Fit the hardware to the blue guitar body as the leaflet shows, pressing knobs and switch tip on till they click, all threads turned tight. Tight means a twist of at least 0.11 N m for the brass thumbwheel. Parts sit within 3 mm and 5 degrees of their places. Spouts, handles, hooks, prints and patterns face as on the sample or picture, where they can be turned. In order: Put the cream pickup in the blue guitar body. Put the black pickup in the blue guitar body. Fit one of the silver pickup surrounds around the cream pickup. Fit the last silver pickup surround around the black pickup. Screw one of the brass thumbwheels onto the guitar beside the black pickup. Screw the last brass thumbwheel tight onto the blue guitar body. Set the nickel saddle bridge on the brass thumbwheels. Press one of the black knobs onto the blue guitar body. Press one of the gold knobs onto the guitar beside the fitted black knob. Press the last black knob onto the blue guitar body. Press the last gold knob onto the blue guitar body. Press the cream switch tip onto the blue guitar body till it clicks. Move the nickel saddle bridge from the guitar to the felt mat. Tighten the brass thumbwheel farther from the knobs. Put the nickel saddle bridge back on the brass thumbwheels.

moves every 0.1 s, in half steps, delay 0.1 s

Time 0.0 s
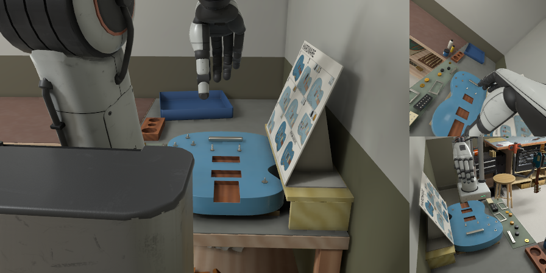C521 R499555472500600500511500599136t521485675i530648677m506649678r482650673l460647646e467507343

hold
B499502499
B498508495
B496516490
B495524484
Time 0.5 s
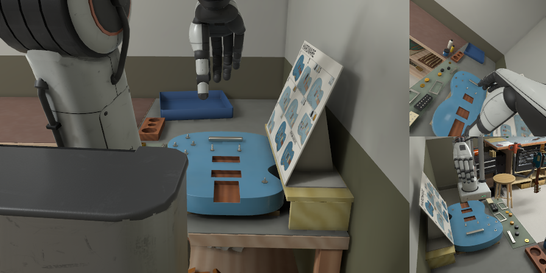C521 R499555472500600500512500599136t521485675i530648677m506649678r482650673l460647646e465507343

B493531480
B491538475
B490544471
B489551466
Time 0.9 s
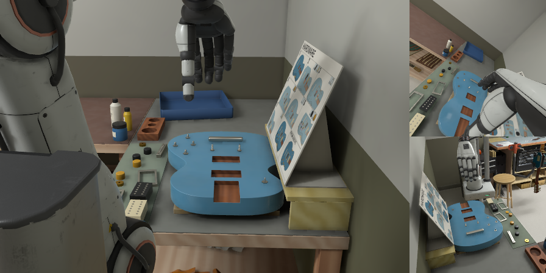C521 R492555468500600500519500598136t521485675i530648677m506649678r482650673l460647646e452507342

B488555464
R500500500 B487561460
B487563459
B486567456
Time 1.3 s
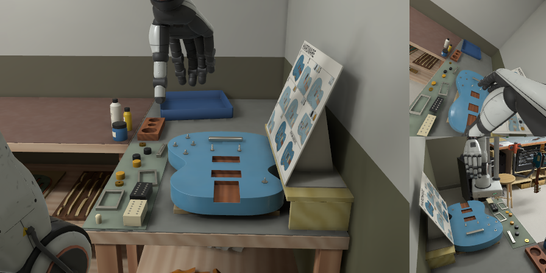C521 R480555463500600500530500595136t521485675i530648677m506649678r482650673l460647646e427507342

B485569455
B485570454
B486570454
B486569455
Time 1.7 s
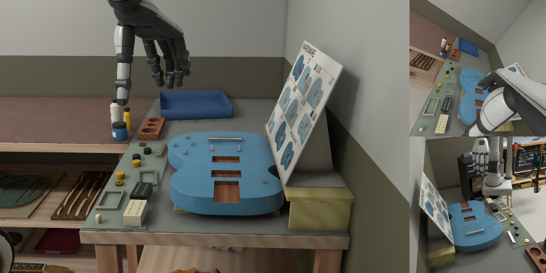C521 R464555459500600500543500591136t521485675i530648677m506649678r482650673l460647646e395507347

B486568456
B486566457
B487562459
B487557462
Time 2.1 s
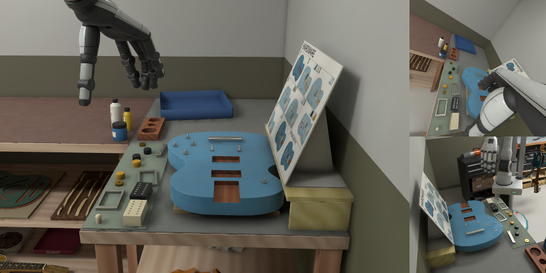C521 R448555458500600500554500584136t521485675i530648677m506649678r482650673l460647646e365507355

B488553465
B490546469
B491541473
B492534478
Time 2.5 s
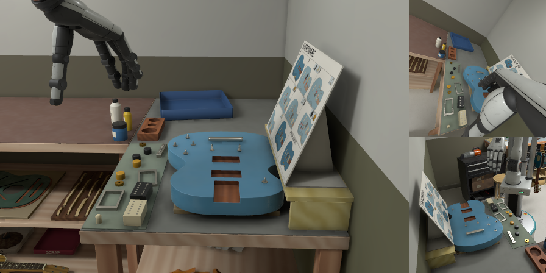C521 R437555458501600500562500578136t521484675i530648677m506649678r482650673l460647646e343507364

B494527483
B496519487
B497511492
B499504497
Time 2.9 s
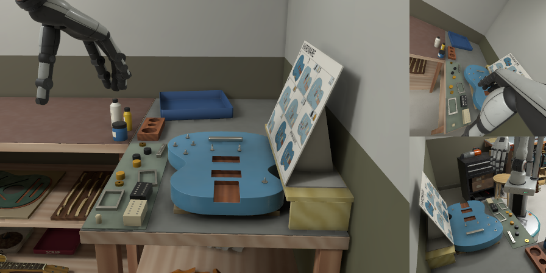C521 R431555458501600500566500575136t521484675i530648677m506649678r482650673l460647646e331507371

B503505498
B509510496
B516518492
B522525489
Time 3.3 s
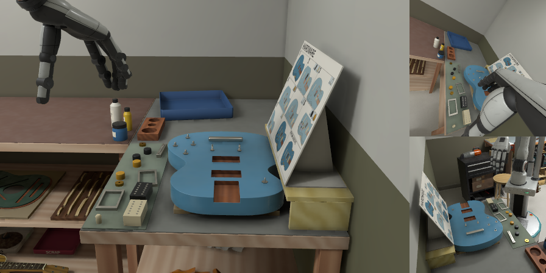C521 R431555461500600500567500574136t521484675i530648677m506649678r482650673l460647646e330507374

B527532486
B531536484
B535541482
B538544481
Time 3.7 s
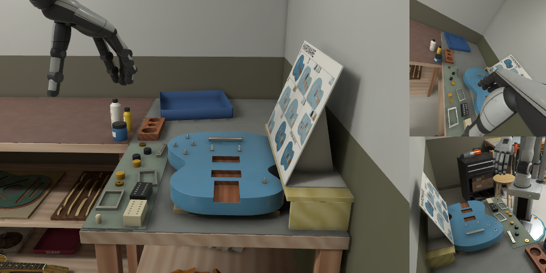C521 R433555475500600500570500571136t521484675i530648677m506649678r482650673l460647646e327507391

B541548479
B544550477
B546552476
B546552477
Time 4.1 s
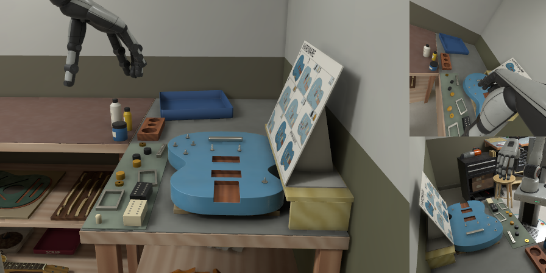C521 R436555497500600500575500567136t521484675i530648677m506649678r482650673l460647646e325507419

B546552477
B545551477
B543549477
B540546479
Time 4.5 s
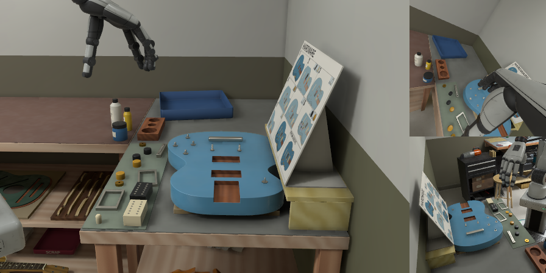C521 R441555520500600500579500561136t521484675i530648677m506649678r482650673l460647646e325507450

B537543481
B532538484
B528533486
B523527488
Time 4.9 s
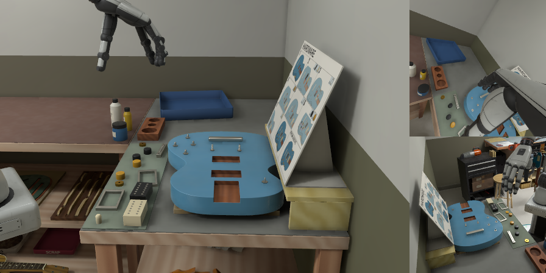C521 R445555538500600500582500557136t521484675i530648677m506649678r482650673l460647646e326507475

B518521490
B512514493
B506507497
hold
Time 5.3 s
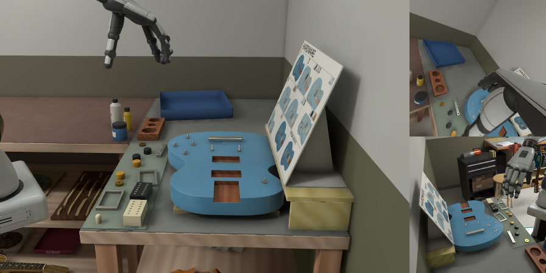C521 R448555546500600499584500555136t521484675i530648677m506649678r482650673l460647646e327506488

hold
hold
hold
hold
Ri499500500m500497500
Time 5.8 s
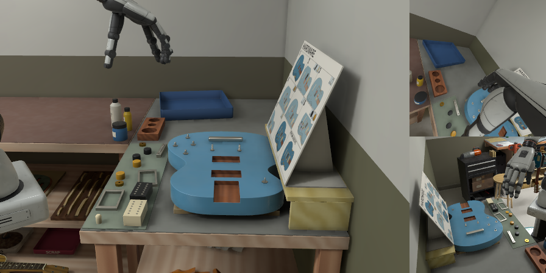C521 R448555545500600500584500555136t521484675i530648677m506649678r482650673l460647646e327507488

Ri497500500m500473498r500485502l500497502
Ri494500500m501438479r501441491l502469509
Ri493500499m502424446r502417458l509424494
Rm503446440r503431425l510415454
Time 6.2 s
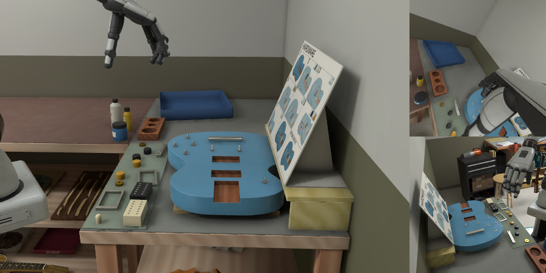C521 R448555545500600500584500555118t521484675i525648677m506599665r483606670l462625654e327507488

Rm502478458r502470436l506447436
Rr501495467l501487453
Rm500499491r501500492l500501479
Ri500501500m500500494r501500497l501501493
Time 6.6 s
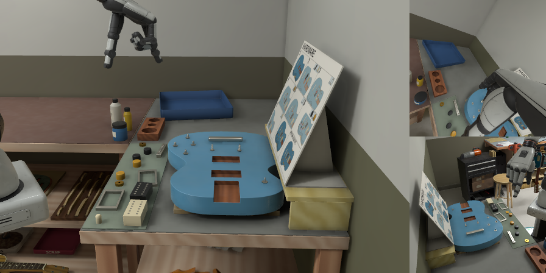C521 R448555545500600500584500555097t521484675i522643678m509562611r485557596l469555591e327507488

R503500493t500506501i500496500l501501495
R511500481500502500500t500511501i500490500
R520498459500506500500t500513501i500488500
R532498435500510500500t500513500i500489500
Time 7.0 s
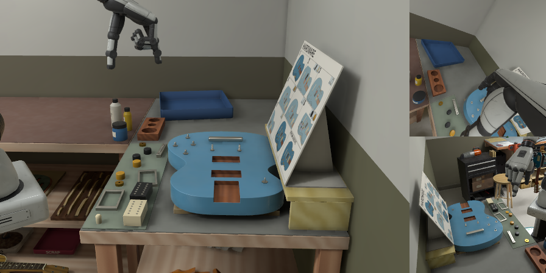C521 R449555543500600500584500554084t522493676i522635678m509562606r486557594l470556585e327506489

R543500416500512500500t499512500i499488500
R549502406500514500500t499512500i499488500
R547500401500516500500t500513500i500489500
R543498401498516499500t500511500i500489495
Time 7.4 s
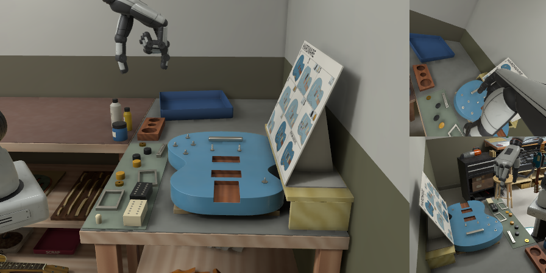C521 R459555525500600501589500546061t521509677i521620678m509562606r486557594l470556585e329506495

R535500398498514499500t500510499i500488488
R526500394498514499500t501509494i502488480
R516500392498514499500t501510486i501496491
R505498391496514498500t501508484i501498492
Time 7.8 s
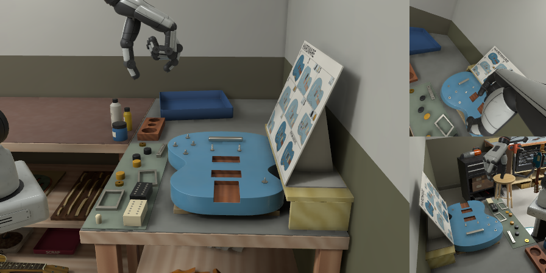C521 R465555502500600501593499536038t522523673i523603661m509562606r486557594l470556585e335504499

R494500393496514500500t499503491i500499497
R483500393497516501500t501504492i500500503
R478504395497516501500t501508494i499507520m500500497r500500498l501500498
R474514399497514501500t501502497i499506512m500500499r499500500l501500500
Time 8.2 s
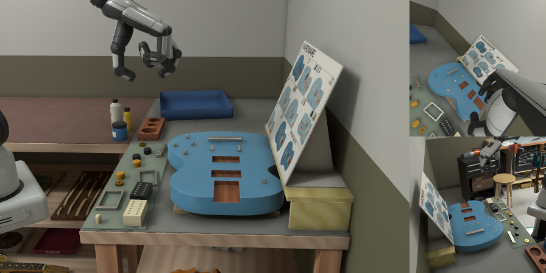C521 R464555479501600501597499525030t523531658i522604663m509562606r486557594l470556585e338504502

R473534406497514501500t500499501i501497494
R477556416497514501500t500504503i502486489m500500499r500501499l500500499
R482578436497514501500t501515499i503479490m500500495r500500496l500500496
R488596458497516501500t502524492i503476491r500500496l501500496
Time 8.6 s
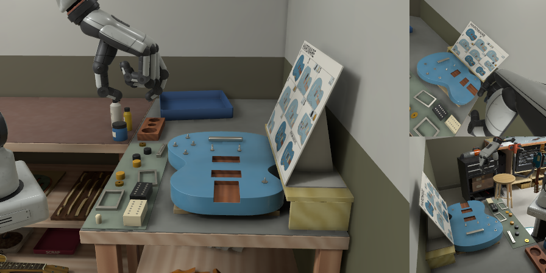C521 R459564459501600501599499515023t523535658i523598664m509562604r486557593l470556583e340504504

R492604479497516501500i502483493m500500495r500500496l501501496
R496608494497514501500t501490500i499510497m500500503r500500503l500500503
R499610502497514501500t499478504i498521500m500502505r500500503l500500502
R500612504498514499500t498479504i497520501l500500502
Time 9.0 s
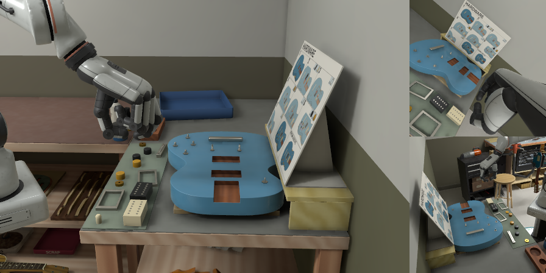C521 R457586454500600501600500504007t525546653i525588657m509562601r486557591l470556582e341504504

R498600504498514499500m500500503r500500502l500500502
R498588504498512499500
R500566504498508499500
R500544504498506499500
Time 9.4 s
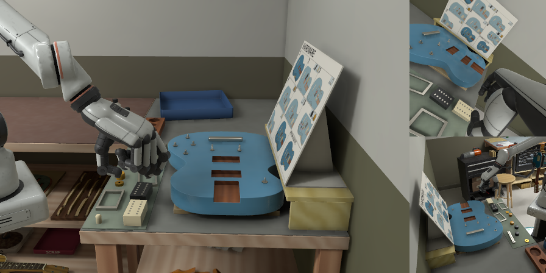C521 R457607454499600501600501495029t523532656i523602657m509562605r486557594l469556584e344503502

R498528504
R499516502
R499510502
hold
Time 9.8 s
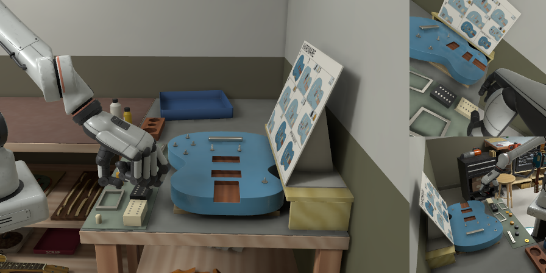C521 R457613455500600500600500493029t523531656i523602657m509562605r486557594l469556584e346503501

R499502502
hold
hold
R502500501
R502508501
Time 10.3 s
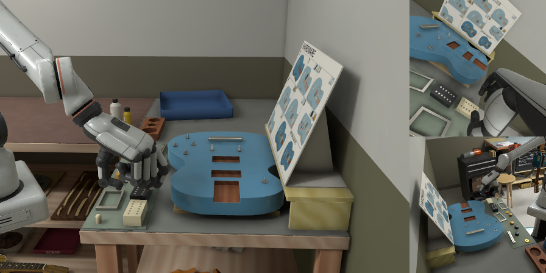C521 R457613455500600500600500493029t523531656i523602657m509562605r486557594l469556584e346503501

R500520500498502499500
R499536502
R500546504
R501542503
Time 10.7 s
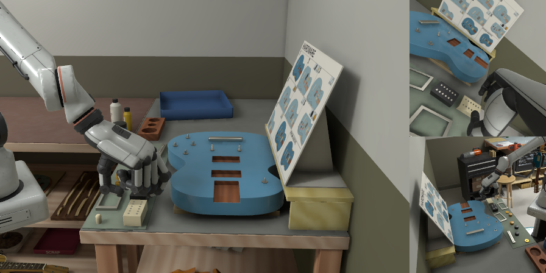C521 R457619455500600500600500492029t523531656i523602657m509562605r486557594l469556584e348503499

R501530503
R499524502
R500520500
R500518500
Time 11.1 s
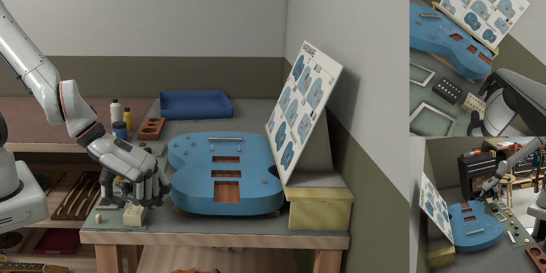C521 R458626455500600500600500492029t523531656i523602657m509562605r486557594l469556584e352503497

R500514500t501507499i500497499
R499510502t502509499i501495499
Rt501507499
Rt500499500i501495500
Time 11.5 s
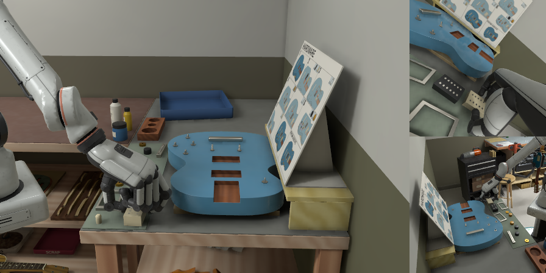C521 R458629455500600499600500492022t524537655i524598657m509562605r486557594l469556584e354503496

R500500500i501495500
Rt500501499i500497499r500500499
Rt501508498i501494497m500500496r500501496l501500497
Rt501513496i501490495r500500496l501501496
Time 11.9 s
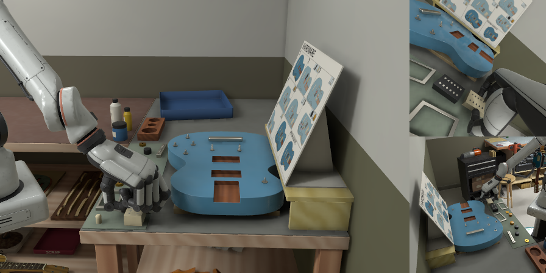C521 R458629455500600499600500492021t524536655i524595656m509562605r486557593l469556584e354503496

Rt501512496i502489495m500500495r500500496
Rt501513496i502488495m500500495r500500496l501501496
Rr500500496
Rm500500496r500501496l501501497
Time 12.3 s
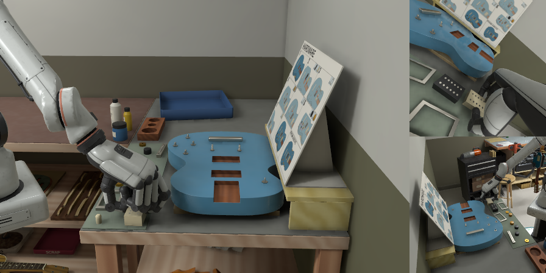C521 R458629455500600499600500492018t524539654i524594656m509562598r486557588l470557579e354503496

Rm500500496r500501496l500501497
hold
Rm500500496r499501496l500501497
Rm500500496l500501497
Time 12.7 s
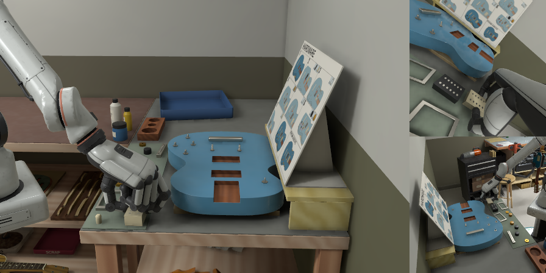C521 R458629455500600499600500492018t524539654i524594656m509562594r486558583l470558575e354503496

hold
Rm500502498r500502498
hold
hold
R499484502500504500500
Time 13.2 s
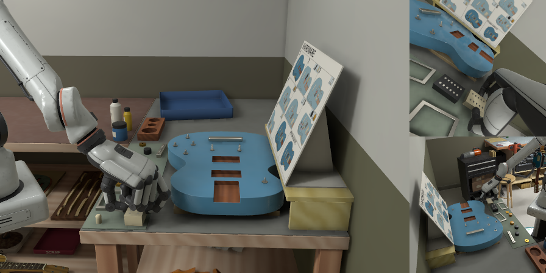C521 R458629455500600499600500492019t524539654i524594656m509564589r486560580l469559573e354503496

R499472502500508500500
R500458500500516500500
R500450500500522500500
R500446500500526500500
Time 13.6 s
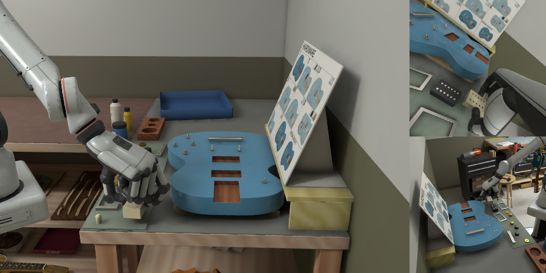C521 R458623455500600500599500483019t524539654i524594656m509564589r486560580l469559573e350503498

R503452503500526500500
R512456507500526500500
R518460510500524500500
R519460511500524500500
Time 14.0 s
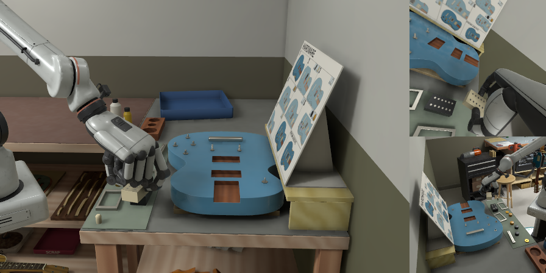C521 R459613456501600500593499465019t524539654i524594656m509564589r486560580l469559573e343503501

R519462511499526502500
R529472514499528502500
R541486520500528500500
R548494525500530500500
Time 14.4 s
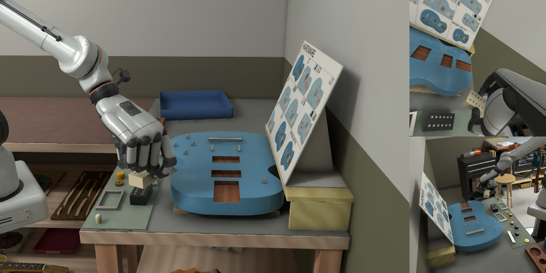C521 R465606459500600500584500446019t524539654i524594656m509564589r486560580l469559573e342503500

R552494527499532502500
R568496534500542500500
R584498543500552500500
R594500549498558499500
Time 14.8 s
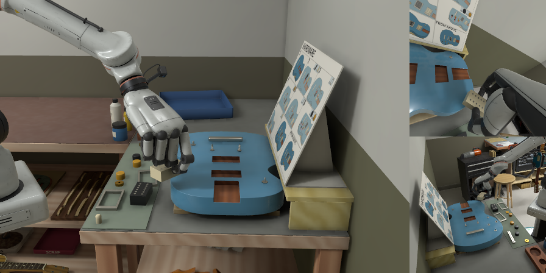C521 R478605465500600500566500425019t524539654i524594656m509564589r486560580l469559573e354503497

R597500548498560499500
R591500546500556500500
R588498544500554500500
R580498543500548500500
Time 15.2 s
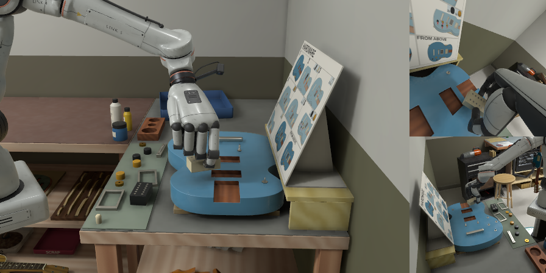C521 R498605475500600499527499404019t524539654i524594656m509564589r486560580l469559573e383508499

R571500537500544500500
R546508524502534501500
R521516511503522499500
R504516502501510498500
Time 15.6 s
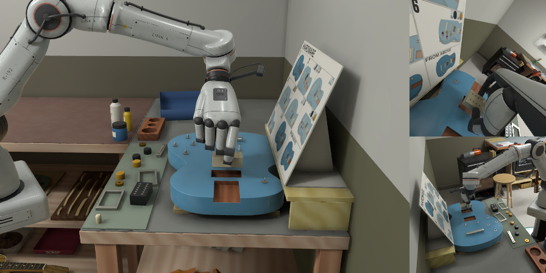C521 R512607482499600499497499400019t524539654i524594656m509564589r486560580l469559573e406522504

R498510499501504498500
R498506499
R498500499
hold
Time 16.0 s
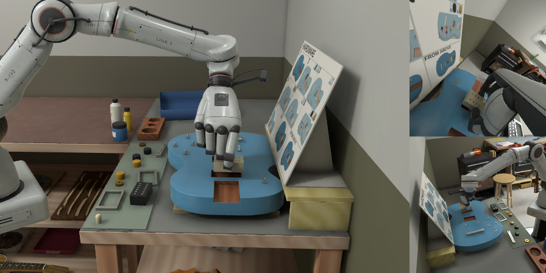C521 R512610482500600499494499400019t524539654i524594656m509564589r486560580l469559573e409524504

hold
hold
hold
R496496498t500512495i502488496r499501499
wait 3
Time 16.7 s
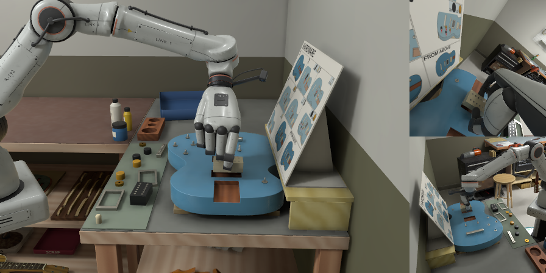C521 R512610482500600500494500400019t523539654i524595656m509564589r485561579l469559573e409524504

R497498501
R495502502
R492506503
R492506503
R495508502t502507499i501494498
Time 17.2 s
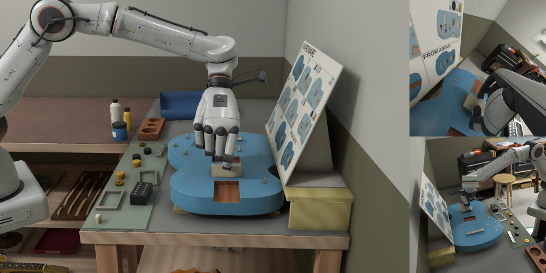C521 R511611482500600500494500400005t524548651i526585653m509564589r485561579l469559573e408523504

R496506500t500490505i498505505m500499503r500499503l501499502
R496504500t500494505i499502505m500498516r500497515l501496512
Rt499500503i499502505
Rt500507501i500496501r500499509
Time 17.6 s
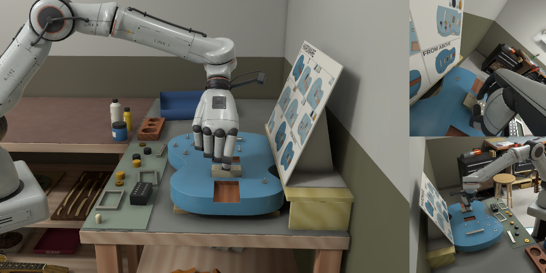C521 R511612483500600500494500400007t524545654i525585656m509562595r486558585l469557577e408523504

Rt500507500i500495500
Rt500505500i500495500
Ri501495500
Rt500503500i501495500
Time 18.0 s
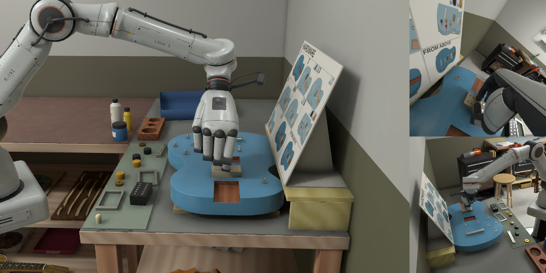C521 R511612483500600500494500400000t524553655i526581657m509562605r486557594l470555584e408523504

Rt500503500i501494500
Rt500495500i499506499
R497496501t500489500i498513499
R497492501t500484500i498518499
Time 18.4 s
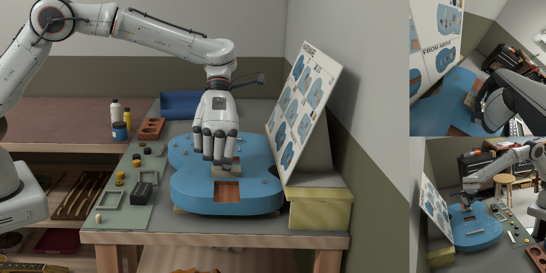C521 R511612483500600500494500400000t524555655i527577657m509562605r486557594l470555584e408523504

R498486499t499483500i497517500
R496482498t498483507i497516507
R496478498t496485515i497517518
R494472499t498487519i498516520
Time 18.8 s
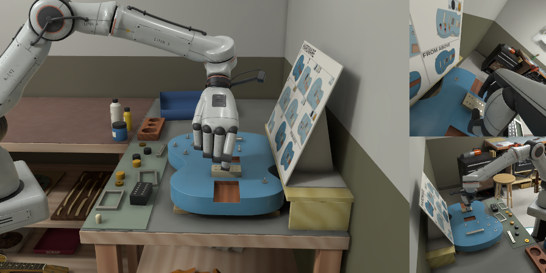C521 R511610483500600500494500400026t523534656i523600658m509562605r486557594l470555584e408523504

R492466499500502500500t501485513i500512511
R487462499t501481507i500515504
R481462498t500481502i500517501
R475462498t500481501i500519501
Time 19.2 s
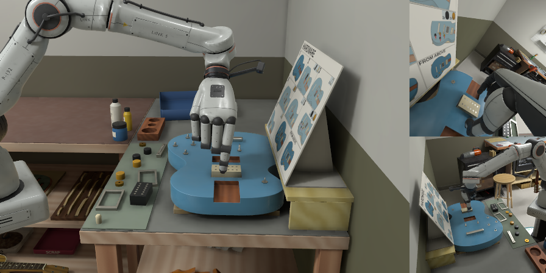C521 R509604483500600500493500400056t522513676i521620678m509562605r486557594l470555584e405521504

R468466497t501484500
R461474499500502500500t500484498i501514498
R456480496i500510498
R454486495
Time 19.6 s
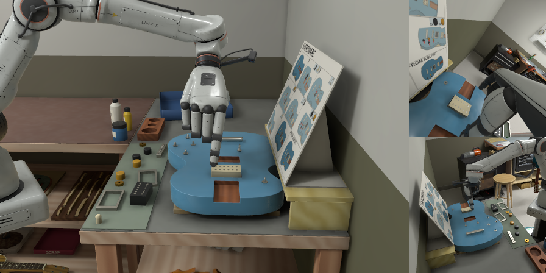C521 R503597482501600500493500400091t522490677i521642678m509562605r486557594l470555584e399516503

R454492495
R454496495499502502500
R454498495t500499500
R451498497
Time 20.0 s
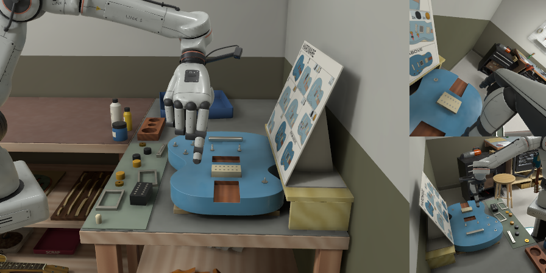C521 R494595481501600500492500400098t522485675i521646677m509562605r486557594l470555584e390512502

R453498497500502500500
R454498495
R454498495
R453498497
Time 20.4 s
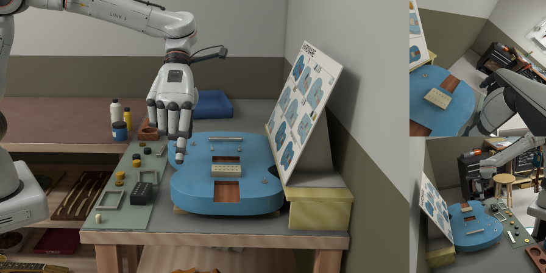C521 R484595480501600500491500400099t522484675i521646677m509562605r486557594l470555584e381508501

R453498497499502502500
R454498495
R454500495
R454500495502502501500
